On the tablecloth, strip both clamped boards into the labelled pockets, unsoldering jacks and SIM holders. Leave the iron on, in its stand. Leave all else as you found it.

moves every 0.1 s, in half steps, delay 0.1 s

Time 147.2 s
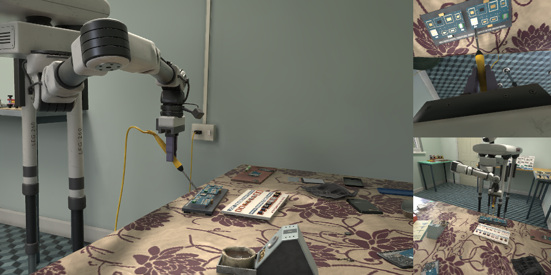C506 R475550538500600500477500403016e447477452

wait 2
R497500495
R495498485e483496488
R491498464e462498474
R488498446e442500462
R484498434e428504456
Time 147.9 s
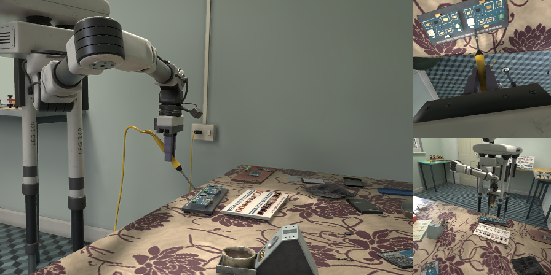C506 R474549534500600500477500403016e443476449

R484500434e425504458
R486502446
R492504462
R498504479
R499504489
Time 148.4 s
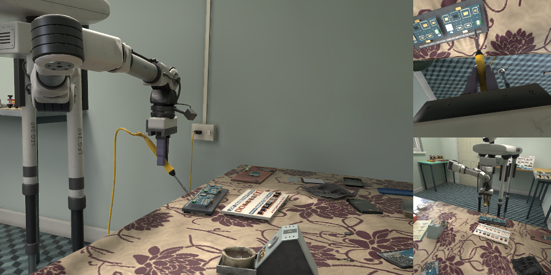C506 R470550519500600500477500403016e427478441

hold
hold
hold
hold
hold
